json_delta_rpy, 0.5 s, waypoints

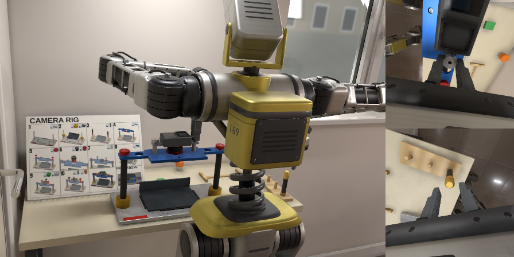R 282 -359 148, 0 0 -100, -87 -50 0, 36. L 336 17 262, 0 0 -100, 100 -4 0, 24. Base. Camera -772 477 668, 88 -36 -30, -35 -93 8

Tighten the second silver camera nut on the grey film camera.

{"right": {"position": {"x": 0.2, "y": 0.1, "z": -0.1}}, "left": {"position": {"x": 1.0, "y": 0.6, "z": -0.1}, "rotation": {"roll": 0.0, "pitch": 0.0, "yaw": -24.0}, "grip": 0.36}}
